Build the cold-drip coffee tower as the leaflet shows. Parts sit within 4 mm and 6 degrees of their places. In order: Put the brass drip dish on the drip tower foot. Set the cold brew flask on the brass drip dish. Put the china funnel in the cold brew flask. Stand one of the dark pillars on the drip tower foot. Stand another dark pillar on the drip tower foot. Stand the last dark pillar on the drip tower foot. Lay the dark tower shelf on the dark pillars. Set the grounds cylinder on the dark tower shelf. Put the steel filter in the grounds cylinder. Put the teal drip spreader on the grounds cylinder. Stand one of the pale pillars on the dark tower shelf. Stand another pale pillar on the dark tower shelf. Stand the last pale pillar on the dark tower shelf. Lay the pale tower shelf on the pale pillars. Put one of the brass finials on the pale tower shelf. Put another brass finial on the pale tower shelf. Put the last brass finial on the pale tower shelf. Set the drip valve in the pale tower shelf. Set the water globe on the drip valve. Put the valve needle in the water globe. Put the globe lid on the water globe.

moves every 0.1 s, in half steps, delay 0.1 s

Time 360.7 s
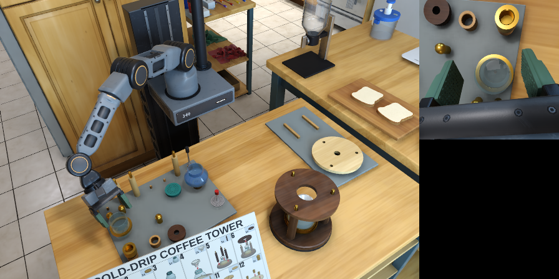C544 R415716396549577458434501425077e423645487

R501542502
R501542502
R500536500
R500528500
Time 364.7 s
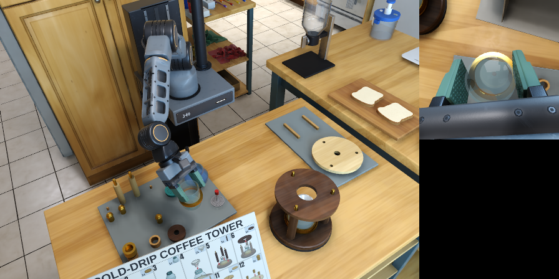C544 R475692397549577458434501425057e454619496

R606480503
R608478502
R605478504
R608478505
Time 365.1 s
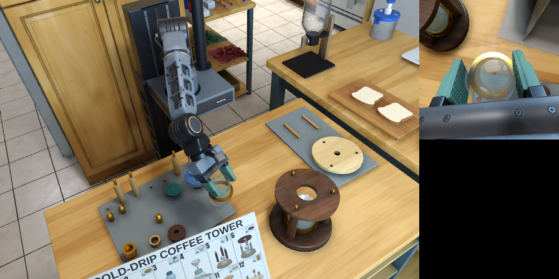C544 R498687398549577458434501425057e464618497

R608480505
R608480505
R606478503
R606478503
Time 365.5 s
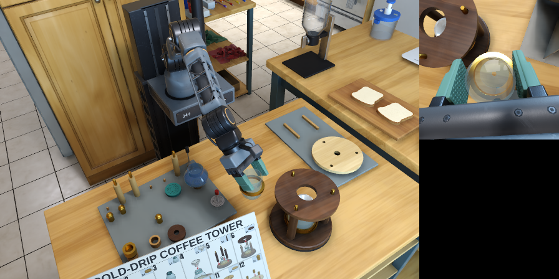C544 R523683399548577458434501425057e473621497

R608478505
R608478505
R603480506
R591494503
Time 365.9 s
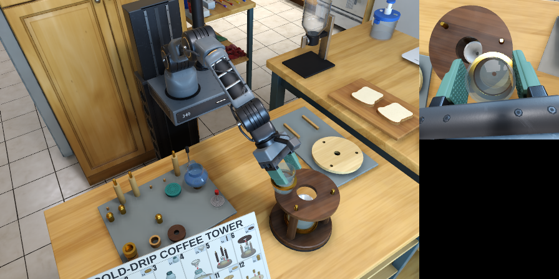C544 R545678400548577459434501425057e484628495

R572510503
R544526500
R518530500
R503522500
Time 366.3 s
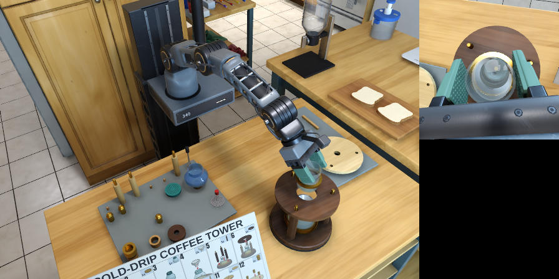C544 R560680400548577459434501425057e492640493

hold
hold
hold
R497510500498502501500
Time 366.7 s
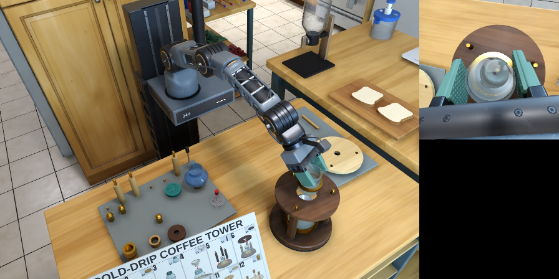C544 R561683400548577458434501425057e493641493

R497520500
R498526501
R500524500
R498530501
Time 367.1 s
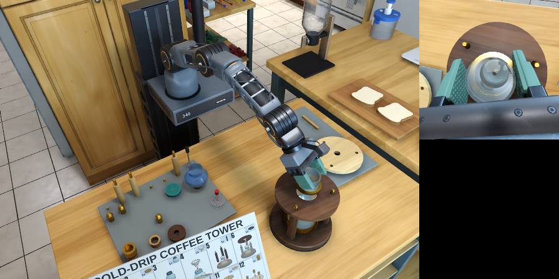C544 R560687400548577457433500425057e493640493

R500532500
R500532500
R499524498
R498514501
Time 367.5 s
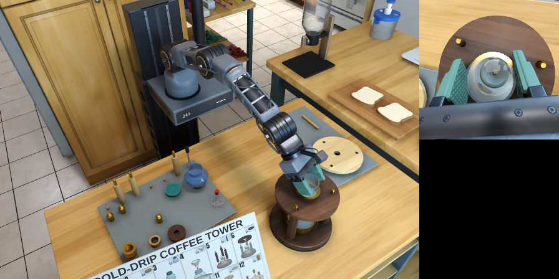C544 R560693400548577457433500425057e493642493

hold
hold
R500502500
R500502500500500500514
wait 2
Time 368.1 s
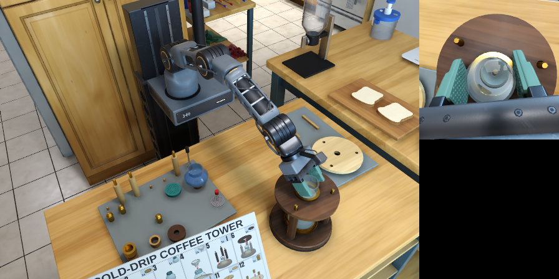C544 R560694400548577457433500425057e493642492

hold
hold
hold
hold
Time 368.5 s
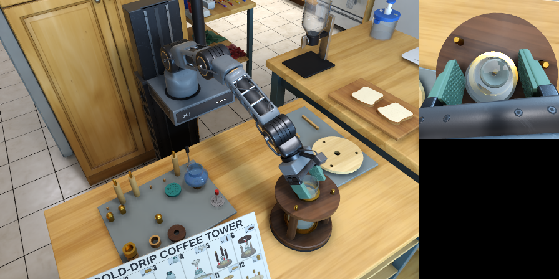C544 R560695400548577457433500425071e493642492

hold
R500474500
R499448498
R494426502500498500500
R484426506498494501462
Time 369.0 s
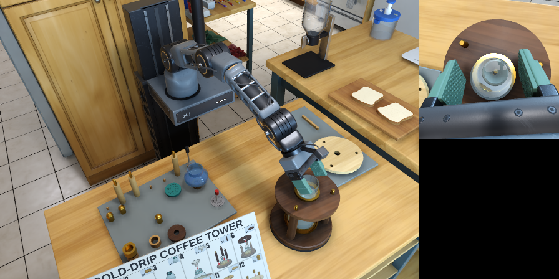C544 R560688400548577457433500425071e493641493

R465450514499484498500
R445488522499476498500
R426524527500468497500
R417542532500462497500
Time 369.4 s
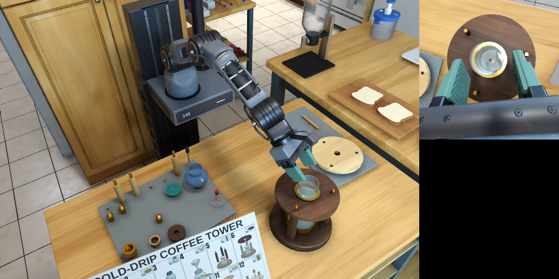C544 R552680403554576463443500418053e487631495

R412550534500460497500
R412550534500458497500
R413552536500458497500
R413554536500458497500
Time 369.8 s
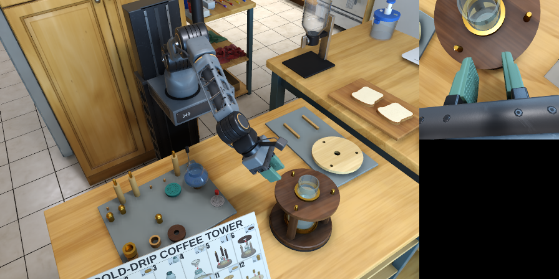C544 R534690411564574480469501405033e477624496

R413552536500460497500
R410550535499460498500
R410552535499458498500
R410552535500458497500
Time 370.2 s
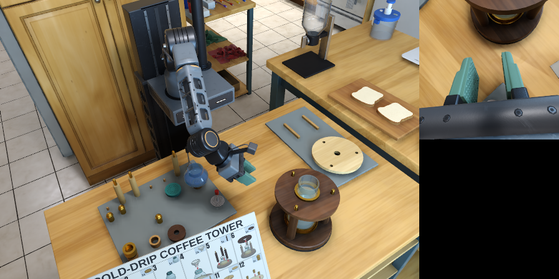C544 R516700418569573498497501400033e468624493

R413552536500460497500
R417548535500464497500
R432538528502470499500
R451528520502478499500
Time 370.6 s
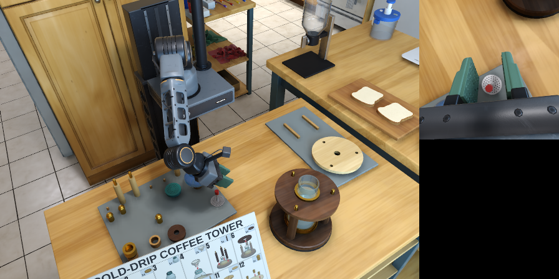C544 R498711425569571517524500403033e460629488

R475514510500488500500
hold
hold
hold
R499500498
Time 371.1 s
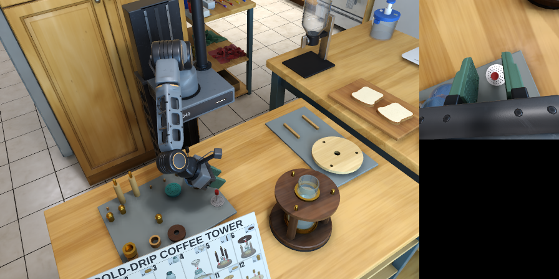C544 R494713427567570522531500405033e457632487

hold
hold
R499500498
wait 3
R502514499
R502530499
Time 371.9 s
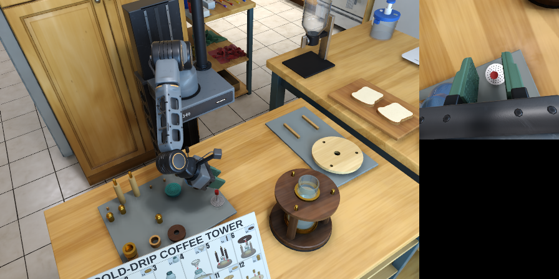C544 R493713427567571522531501405033e457632486

R503542500
R501542502
R500536500
R500528500
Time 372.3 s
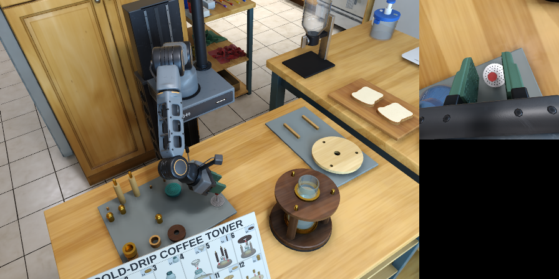C544 R494719427567570522531501405033e457636484

R500516500
hold
hold
R500500500500498500467
hold
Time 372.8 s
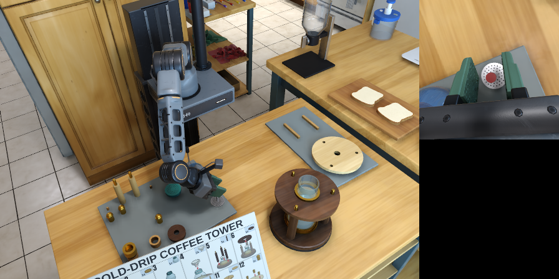C544 R494724427567571522531501405033e457638483

R500500500500500500500
hold
hold
hold
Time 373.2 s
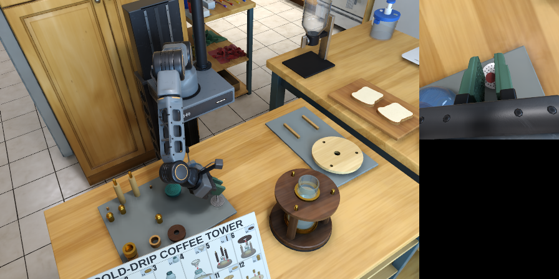C544 R494724427567571522531500405013e457638483

hold
hold
R502476499
R507448496500502500500
R522424492500508500500
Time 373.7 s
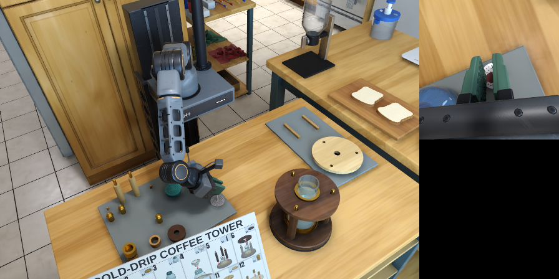C544 R494723427567570523531501405012e457638484

R541416487500516500500
R563418476500524500500
R578422469500530500500
R583426468500532500500
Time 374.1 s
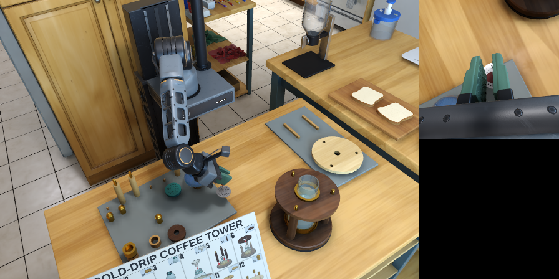C544 R502707424569571515521501402012e461629489

R584424467500534500500
R585424468499536498500
R584426467499536498500
R584424467500536500500
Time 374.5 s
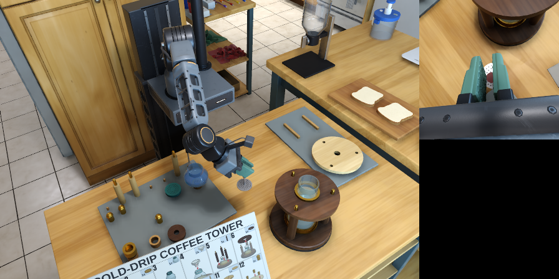C544 R519692417570571499497501400012e468623494

R584426467500534500500
R583426468500534500500
R583426468499536498500
R583426468499536498500
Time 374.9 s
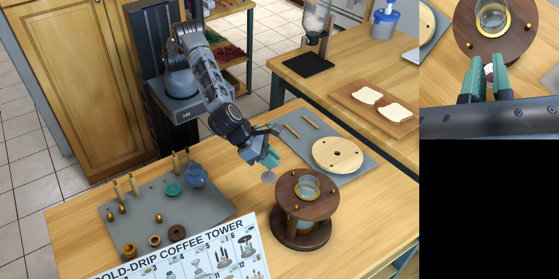C544 R536676410568571482473501404012e475621497

R581430469500534500500
R575444472500534500500
R566462474499532498500
R549498480499528498500
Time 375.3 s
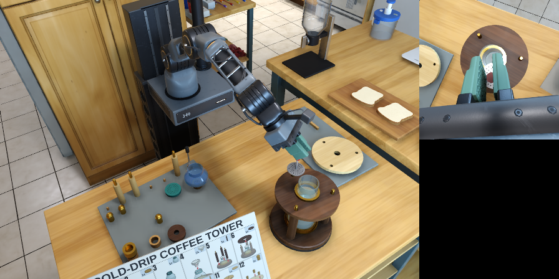C544 R553662404561572465450500413012e484627496

R533528486502524499500
R516546492502518499500
R505544496500512500500
R499528498
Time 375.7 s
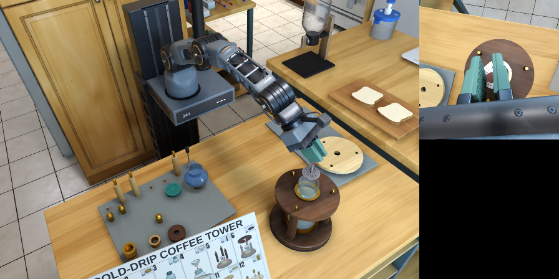C544 R561666401554571456436501423012e490634495

hold
hold
R498500501
hold
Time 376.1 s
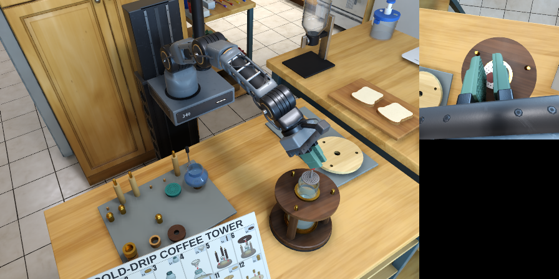C544 R561669400553571454434500425012e490633496

hold
R499514498
R499526498500500503500
R499534498
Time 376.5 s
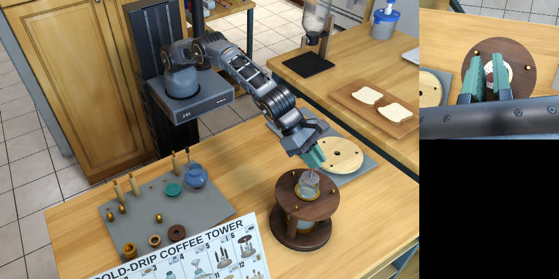C544 R560670400553571454434500425012e490633496

R502532499
R500540500
R500550500
R500556500
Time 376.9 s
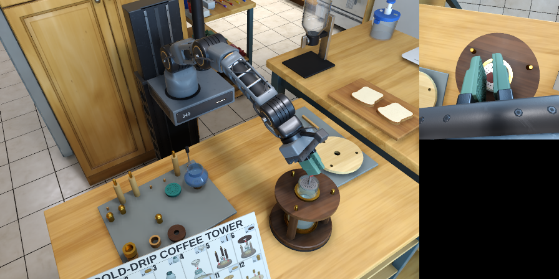C544 R560678400552572454434499425012e491634495

R500554500
R500546500
R500534500
R498520501
